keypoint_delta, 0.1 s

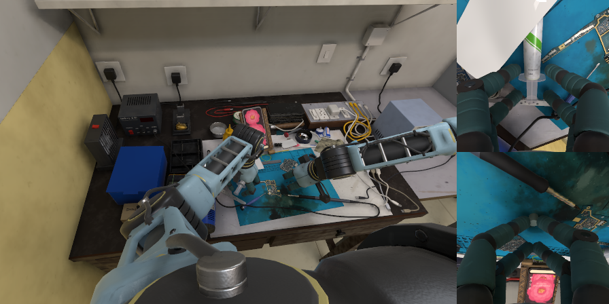R 232 626 402, -20 91 37, -89 0 -46, 6, tips 18 -10 131, 19 12 131, -19 7 131, -19 -7 131. L 60 632 375, 0 100 0, 88 0 -47, 27, tips 19 21 131, 19 -22 131, -19 -22 131, -19 21 131. Camera 653, 3 77 63, 100 -3 0

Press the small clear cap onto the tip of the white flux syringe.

R500501500495499497505499503t500504499i500494498m500497499r500503499 L500500500492500504508500496t500495500i500504500m500504500r500496500
